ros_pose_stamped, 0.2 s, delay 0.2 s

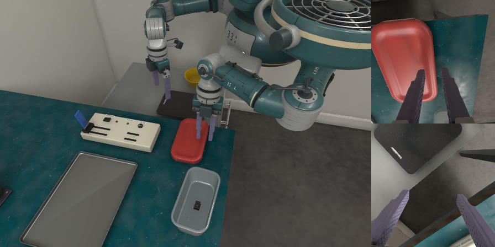R 348 -127 52, 0 0 -100, 0 100 0, 80. L 333 131 38, 12 12 -99, -71 71 0, 26. Camera 610 494 600, -33 -58 -74, -86 52 -2
right_pose: {position: {x: 0.3478, y: -0.1268, z: 0.0517}, orientation: {x: 0.000, y: -1.000, z: 0.000, w: 0.000}}
right_gripper: {position: 0.0800}
left_pose: {position: {x: 0.3328, y: 0.1306, z: 0.0384}, orientation: {x: -0.381, y: 0.921, z: 0.034, w: 0.080}}
left_gripper: {position: 0.0262}

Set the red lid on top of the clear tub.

left_pose: {position: {x: 0.3329, y: 0.1306, z: 0.0275}, orientation: {x: -0.380, y: 0.921, z: 0.033, w: 0.079}}
